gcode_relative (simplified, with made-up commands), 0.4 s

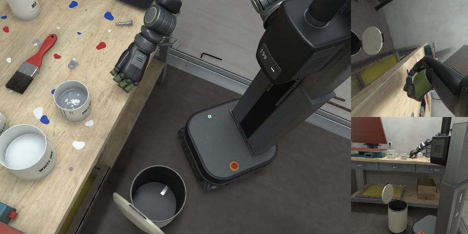R 536 -112 910, 44 -23 -87, 53 85 4, 2, tips 18 36 97, 22 57 96, 6 50 65, -12 47 58, -26 44 53. Camera 674 350 1736, -26 -34 -90, -91 39 12

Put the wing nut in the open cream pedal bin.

G91 G1 X-1.4 Y8.2 Z7.9 A0.0 B0.0 C0.0 S0.1
